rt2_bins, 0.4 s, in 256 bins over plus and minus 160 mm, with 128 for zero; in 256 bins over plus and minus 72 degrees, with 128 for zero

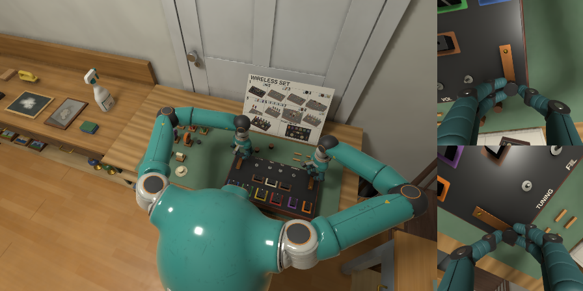R 438 -273 99, 0 0 -100, 81 59 0, 15, tips 0 -19 145, 12 13 146, -12 13 146. L 435 61 103, 1 0 -100, 19 98 0, 15, tips 0 20 145, 12 -13 146, -12 -12 146. Base. Camera -171 -143 1118, 50 27 -82, 36 -93 -8

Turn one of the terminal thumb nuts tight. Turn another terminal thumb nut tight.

0 128 128 128 128 129 61 254 128 128 128 128 128 128 128 128 128 127 128 129 128 128 62 253 128 128 128 128 128 128 128 128 128 128 128 128
